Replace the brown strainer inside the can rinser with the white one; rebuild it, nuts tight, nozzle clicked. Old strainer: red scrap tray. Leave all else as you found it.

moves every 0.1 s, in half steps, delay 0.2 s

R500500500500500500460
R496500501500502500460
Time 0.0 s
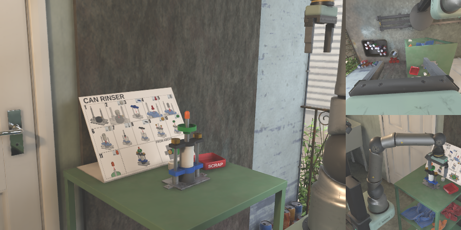C512 R607506519500600500427500432110e593458430

R492500500500504500460
R479502500500506500464
R464504502500510500500
R447508503500514500500
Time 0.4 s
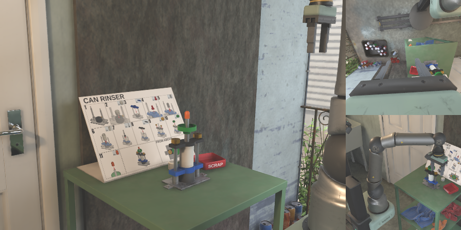C512 R605506519500600500425500434038e592458429

R432514503500514500500
R418522503500514500500
R408526502500516500500
R403530503500516500500
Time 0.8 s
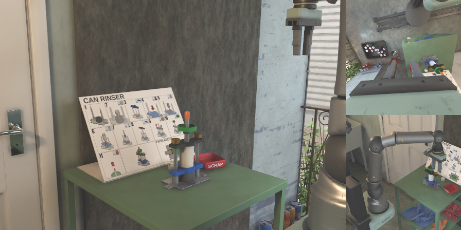C512 R590509519500600500418500442038e590458429

R401532502500516500500
R401534504499518502500
R399534504499518502500
R401534504502516501500
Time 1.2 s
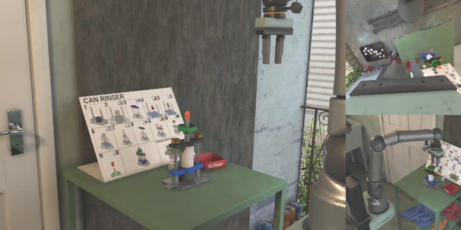C512 R568516520500600500411500453038e588458432

R399536504502516501500
R399536504500516500500
R398534505500516500500
R399534504499518502500
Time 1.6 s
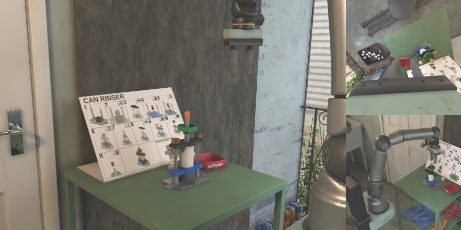C512 R548523521500600500407500464038e586460437

R399536504499518502500
R403538505502516501500e474524553
R410538503502516501500
R427534501499516502500
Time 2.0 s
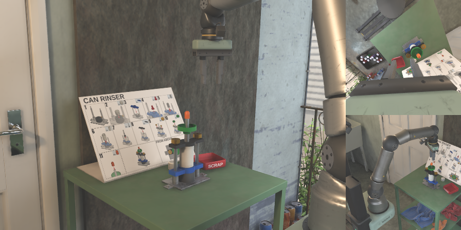C512 R523532522501600500403501478038e579465452

R443534502499516502500
R466528502500514500500
R487522500500508500500
R500514500502504501500
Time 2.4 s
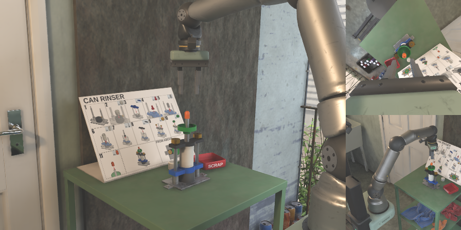C512 R511539522500600500401500488038e574469458

hold
hold
R500500500
hold
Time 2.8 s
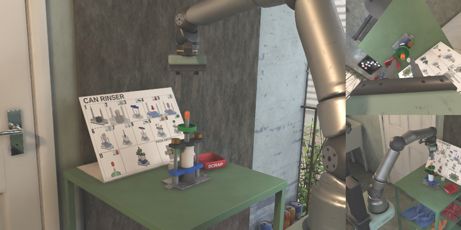C512 R510542522500600500400500491038e573469459

R500502500
R499506502
R501516502
R501528502
R503540505
R503550505
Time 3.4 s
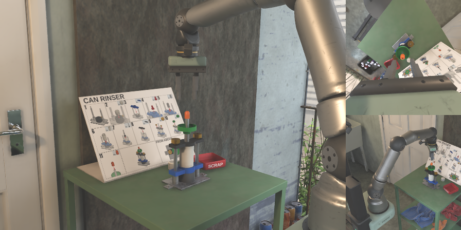C512 R510544523500600500400500491038e573470459

R501548502
R500538500
R500522500
hold
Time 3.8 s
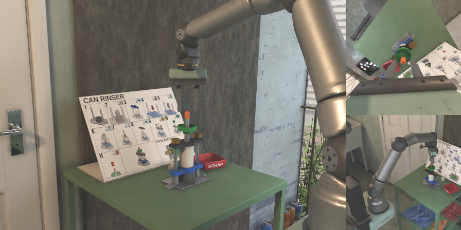C512 R511553523500600500400500491038e572471461

hold
R500500500500500500462
hold
hold
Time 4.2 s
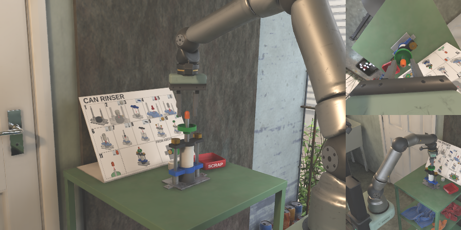C512 R511556523500600500400500491038e572471462

hold
hold
R500492500
R500482500
R500474500500502500500
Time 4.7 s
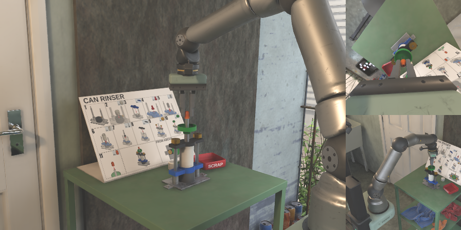C512 R511556523500600500400500491015e572471462

R500468500500506500500
R509464498500512500500
R528476491500518500500
R545514490500520500500
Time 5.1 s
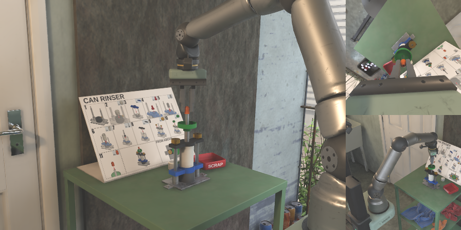C512 R511551523500600500400500495015e572471461

R558538488500520500500
R560554486500520500500
R554562487500522500500e521494494
R545566488500520500500
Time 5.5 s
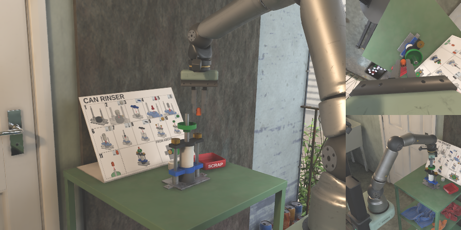C512 R523556521500600500401500512015e577467455

R542568492500518500500
R538572492500520500500
R534574491500520500500
R532576491500520500500
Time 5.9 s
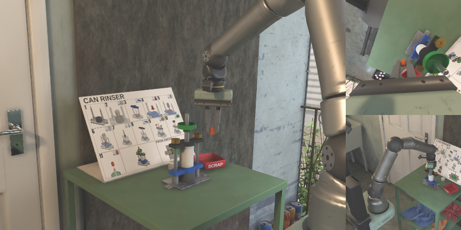C512 R531570519500600500403500525015e579467455

R531580493500520500500
R529584494500522500500
R524588495500524500500
R518584497500524500500
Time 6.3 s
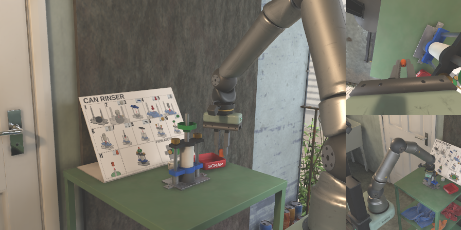C512 R539587517500600500409500540015e579469460

R511574499500522500500
R504556499500516500500
R502540499500508500500e493518523
R501522498502504501500e498510514
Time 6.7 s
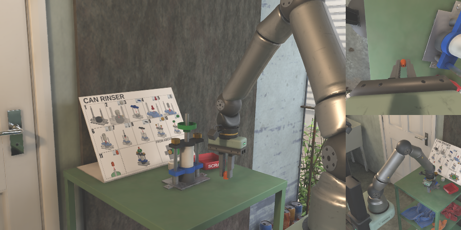C512 R542605516500600500417500556015e575475469

R500508500
R498502499500500500500
hold
R500502500500500500540
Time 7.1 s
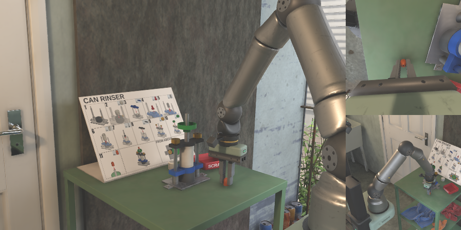C512 R542609516500600500419500558015e574477472

R500502500500500500540
R500502500500500500540
R500498500500500500518
hold
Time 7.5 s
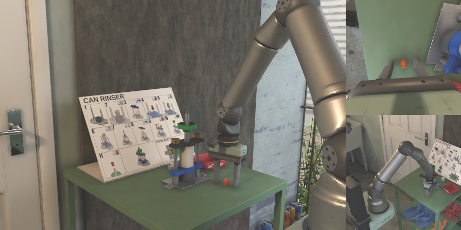C512 R542609516500600500419500558055e574478472

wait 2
R499498502
R499494502
R500484500500502500500
R498472499500506500500
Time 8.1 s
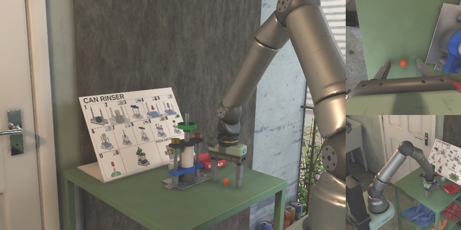C512 R542609516500600500419500558073e574478472

R498458499500510500500
R500446500500516500500
R498430499500520500500
R494418500500522500500
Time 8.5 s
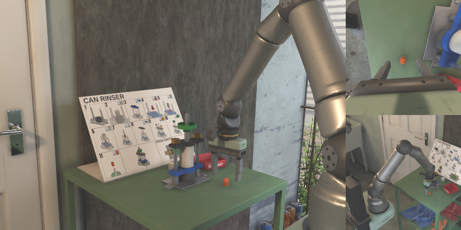C512 R542601516500600500422500563073e576473466

R487410502498522499500
R482408505498524499500
R473408507500524500500
R464410508500524500500
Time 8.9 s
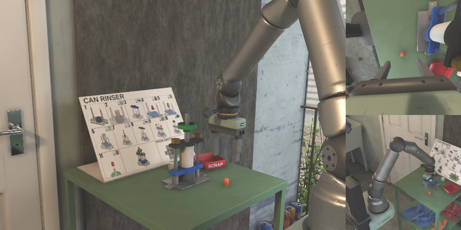C512 R540585516500600500432500574073e577468457

R451416511500524500500e496496486
R441426516500522500500
R430444519500522500500
R415466519500524500500
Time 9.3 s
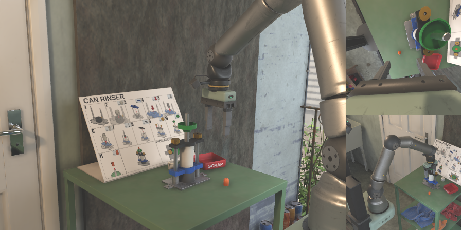C512 R532565518500600500447500585073e576465451

R420494518500524500500
R437516515500522500500
R462532510500520500500
R484540504500514500500
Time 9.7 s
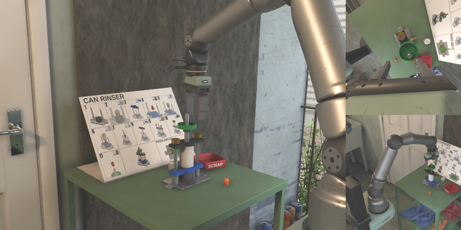C512 R515557522500600500464500593073e569468456

R498534499501508502500
R502524501
R502512501
hold
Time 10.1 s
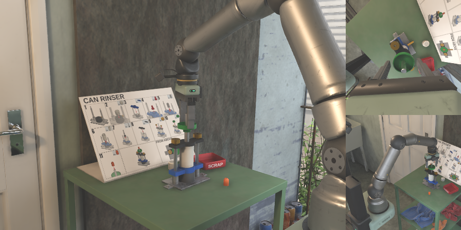C512 R510564523500600500474500597073e565471459

hold
R500500500500500500482
hold
hold
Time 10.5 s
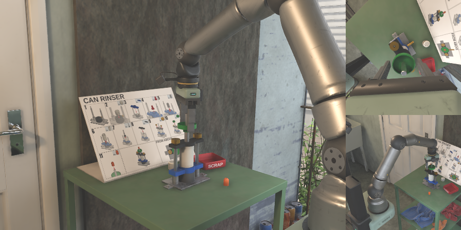C512 R511566523500600500475500597070e565472460

hold
R500500500500500500494
R500502500
R500508500
R500512500
R500516500
R500518500
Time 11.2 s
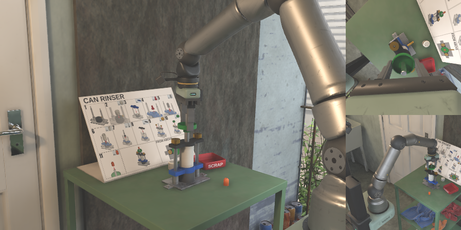C512 R511566523499600500475499597059e565472460

hold
hold
R500510500
R500502500
R500490500
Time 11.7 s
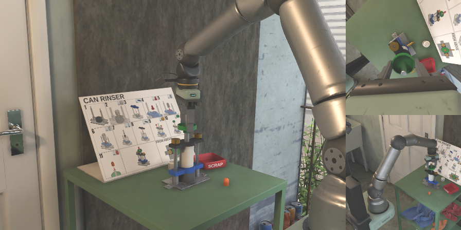C512 R510567523499600501475499597059e564472460

R500464500498504499500
R500440500500508500500
R501430498500514500500
R496432501500518500500
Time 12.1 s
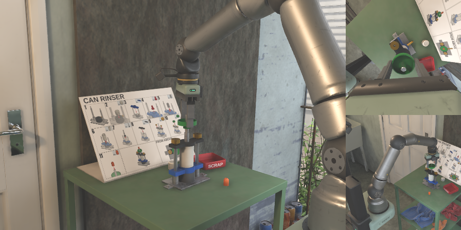C512 R510559524500600500478500597059e565470458

R479452508501522498500
R458482515499524498500
R439520522498522499500
R434546524500520500500e458540544
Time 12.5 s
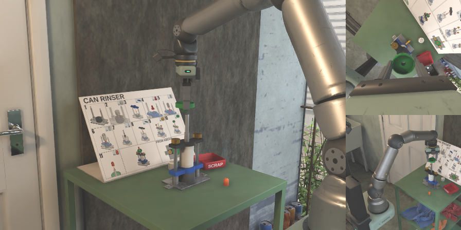C512 R507549525500600500492500600059e564470456

R439566522502520501500
R451578519501522502500
R458584515501520502500
R465588513500520500500
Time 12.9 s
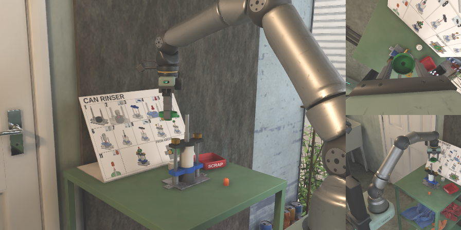C512 R494560529500600500508500600059e555478465

R470592510500522500500
R476596510502522501500
R486600504502522501500e474542524
R493602502500524500500
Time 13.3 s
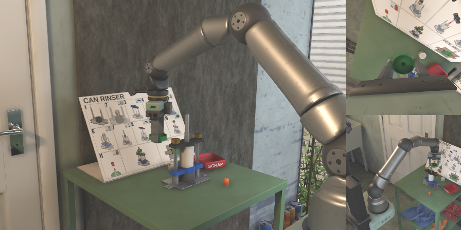C512 R486580532500600500524500597059e546488471

R498592501500524500500
R498576499500524500500
R500554500502518501500
R500536500502508501500
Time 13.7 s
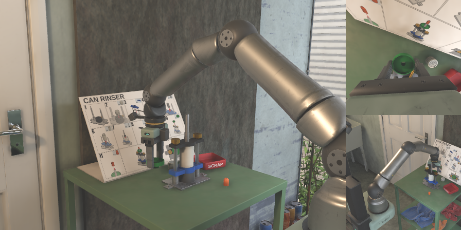C512 R485603533501600500544500590059e539499476

R501516498500504500500
hold
hold
R502502501500498500510
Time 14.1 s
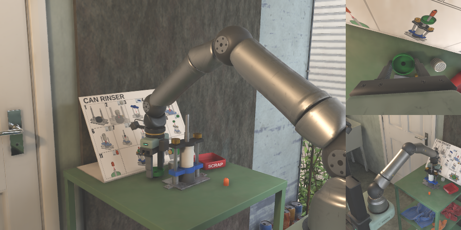C512 R485608533500600500548500588059e537501477

R500502500500498500509
hold
hold
R500492500
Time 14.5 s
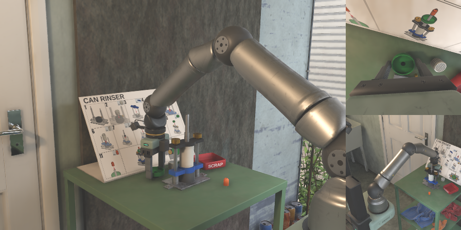C512 R485608533500600500547500588068e537501477

R499482502
R502476501
R502476501
R500482500
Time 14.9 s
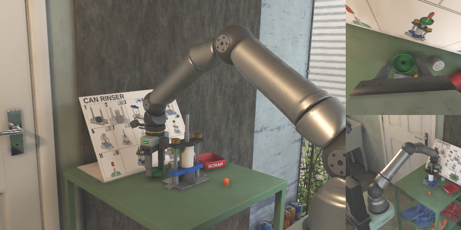C512 R485606533500600500547500588068e538500476

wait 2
R500500500
hold
R500492500500506500469
R500478500500514500500
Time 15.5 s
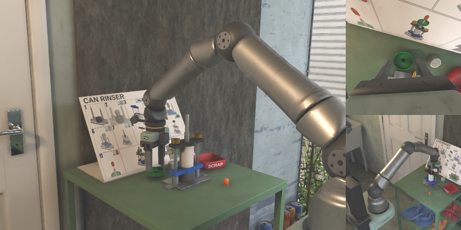C512 R485603533500600500547500588068e538498476

R500456500500520500500e491480474
R500434500500524500500e485472460
R509418505500526500500e490468457
R527412514500526500500e505466468
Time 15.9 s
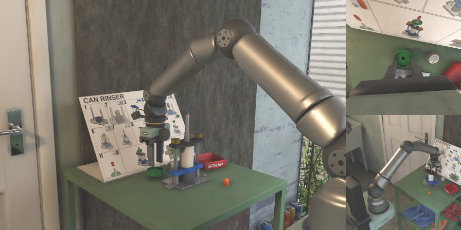C512 R485598533500600500555500583037e538496473

R545422524500526500500e513470477
R566444532500526500500e520476489
R578460527500524500500
R586466511500524500500
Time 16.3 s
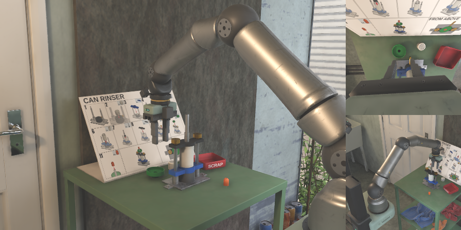C512 R492578536500600500573500569037e539487465

R581470488498522499500e528460469
R573476471498522499500e519458456
R562488466501522498500e513466456
R548500472501522498500e506478466
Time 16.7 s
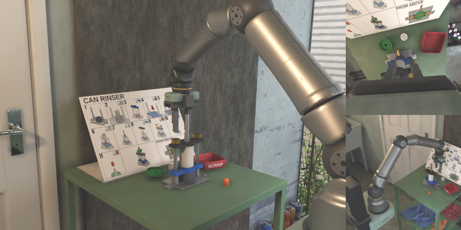C512 R509571538499600500583500556037e545481461

R528514483500520500500e489494480
R511526493498520499500e470510487
R501528498498516499500e464518494
R499520502500510500500e472514496
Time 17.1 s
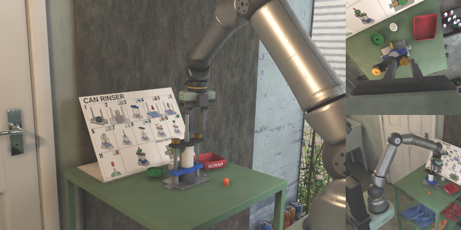C512 R520572532499600500592500540037e544477453

R501510502
R500502500501502498500
hold
R498500499500500500500
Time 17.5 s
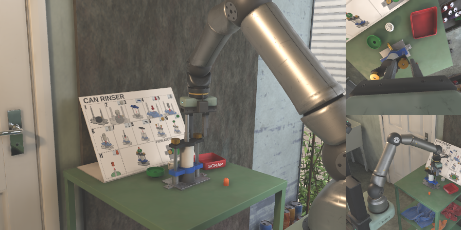C512 R519575532500600500594500534037e540479452

hold
R500500500500500500463
R500500500
hold
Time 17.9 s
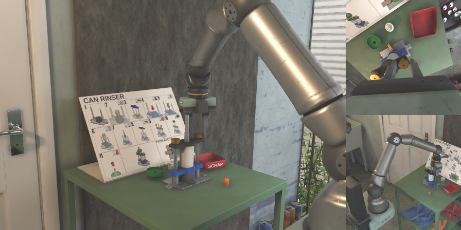C512 R519575532500600500594500533034e540479452

hold
R500500500500476500500
R500500500500432500500
R500500500500400500500
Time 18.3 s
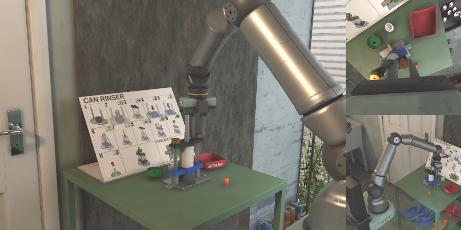C512 R519575532500600500594500535025e540479452

R500500500500392500500
R500500500500392500500
R500500500500392500500
R500500500500392500500
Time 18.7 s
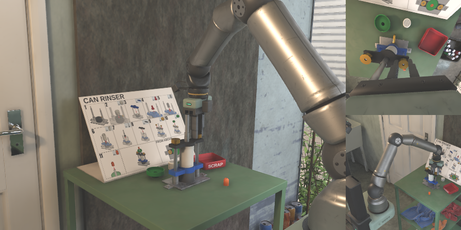C512 R519575532500600500545500589025e545477455

R500500500500392500500
R500500500500392500500
R499500502500392500500
R499500502500392500500
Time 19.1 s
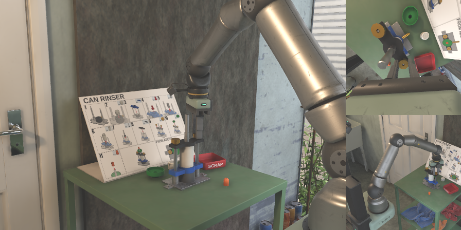C512 R519575532500600500465500593025e550475457

R499500502500392500500
R499500502500392500500
R499500502500392500500
R499500502500392500500
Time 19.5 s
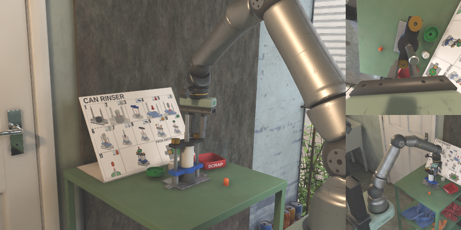C512 R519575532500600500407500537025e556475460

R499500502500392500500
R499500502500392500500
R498500501500392500500
R498500501500392500500
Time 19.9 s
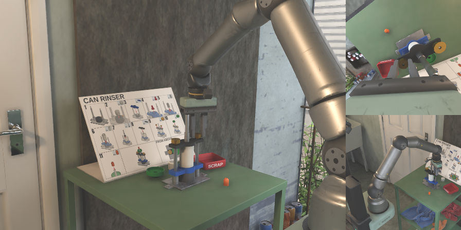C512 R520575532500600500415500447025e562474463

R498500501500392500500
R498500501500392500500
R498500501500392500500
R498500501500392500500
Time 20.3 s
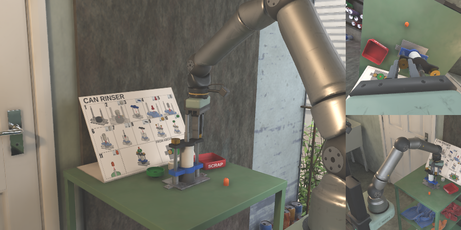C512 R520575532500600500472500404025e566475466

R498500501500392500500e528508519
R498500501500392500500
R498500499500392500500
R498500499500392500500
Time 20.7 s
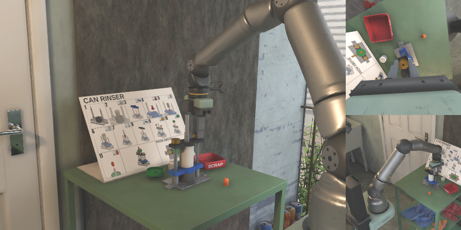C512 R520575532500600500552500415025e571476469

R498500499500392500500
R498500499500392500500
R498500499500392500500
R498500499500392500500
